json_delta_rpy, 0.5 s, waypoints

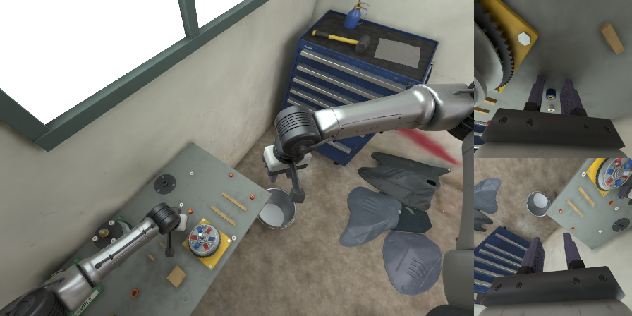R 400 -230 348, 0 0 -100, 16 99 1, 35. L 489 103 15, 12 -7 -99, 50 87 0, 30. Base. Head -24 59. Camera 222 -28 824, 47 -21 -85, -41 -91 0

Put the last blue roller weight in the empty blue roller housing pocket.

{"right": {"position": {"x": -0.9, "y": 0.5, "z": 0.8}}, "left": {"position": {"x": 0.0, "y": 0.0, "z": 6.0}, "rotation": {"roll": 0.0, "pitch": 0.1, "yaw": -0.4}, "grip": 0.16}, "base": {"forward": -0.1, "left": -0.1, "turn_left": 0.0}}
